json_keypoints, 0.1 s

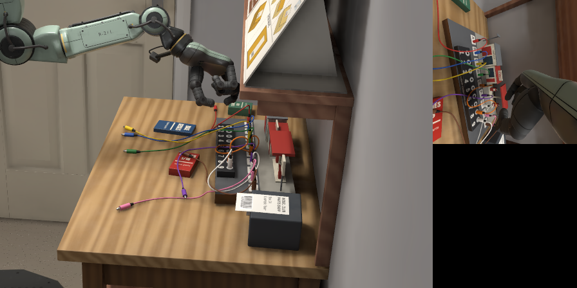R 628 -94 174, 20 -62 -76, 95 30 1, 12, tips 22 34 129, 23 79 131, 8 52 89, -14 48 80. Camera 402 -1720 866, 12 89 -44, 99 -11 5
{"arm": {"points": [603.9, -20.0, 265.4, 612.9, -99.1, 174.1, 643.4, -89.6, 174.5], "thumb": [22.2, 34.5, 128.9], "index": [23.1, 78.7, 130.7], "middle": [7.6, 52.3, 89.3], "ring": [-13.5, 47.9, 80.1]}}

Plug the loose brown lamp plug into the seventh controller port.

{"arm": {"points": [594.0, -33.7, 282.8, 603.3, -97.6, 180.4, 633.0, -85.4, 180.5], "thumb": [22.2, 34.3, 128.9], "index": [22.8, 78.5, 130.3], "middle": [7.5, 52.4, 89.4], "ring": [-13.6, 47.9, 80.2]}}
